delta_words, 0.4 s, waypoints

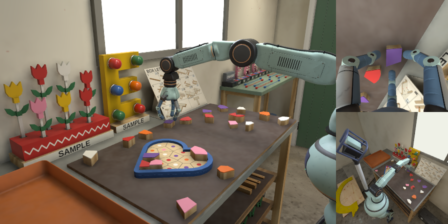R 2 413 1209, -2 100 1, -66 -2 75, 55, tips 0 -35 147, 31 18 146, -31 18 147. Base. Camera 481, 0 31 95, 100 2 0

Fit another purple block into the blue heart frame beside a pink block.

R left 1 down 3 away 3 cw 1 open 1t500500500i501500500m500500500 B500500500
